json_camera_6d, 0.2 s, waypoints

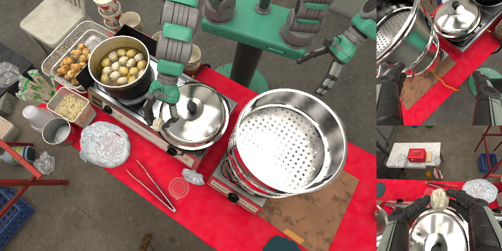R -94 -8 762, -24 80 56, -89 -41 21, 29, tips 0 -24 146, 12 21 147, -12 23 147. L 413 -170 818, -47 57 67, -17 -81 57, 126, tips 0 75 145, 12 -74 147, -12 -74 147. Camera 1135, -4 -35 -94
{"right": {"position": [-0.094, -0.008, 0.762], "rotation": [-0.398, 0.442, -0.804, -0.886, -0.411, 0.213], "gripper": 0.029, "thumb": [0.000, -0.024, 0.146], "index": [0.012, 0.021, 0.147], "middle": [-0.012, 0.023, 0.147]}, "left": {"position": [0.413, -0.170, 0.818], "rotation": [-0.864, -0.154, -0.480, -0.171, -0.806, 0.567], "gripper": 0.126, "thumb": [0.000, 0.075, 0.145], "index": [0.012, -0.074, 0.147], "middle": [-0.012, -0.074, 0.147]}}

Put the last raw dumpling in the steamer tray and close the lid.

{"right": {"position": [-0.052, -0.014, 0.729], "rotation": [-0.336, 0.462, -0.821, -0.923, -0.336, 0.188], "gripper": 0.014, "thumb": [0.000, -0.022, 0.146], "index": [0.012, 0.020, 0.147], "middle": [-0.012, 0.019, 0.146]}, "left": {"position": [0.414, -0.170, 0.818], "rotation": [-0.863, -0.154, -0.481, -0.172, -0.806, 0.567], "gripper": 0.126, "thumb": [0.000, 0.075, 0.145], "index": [0.012, -0.074, 0.147], "middle": [-0.012, -0.074, 0.147]}}
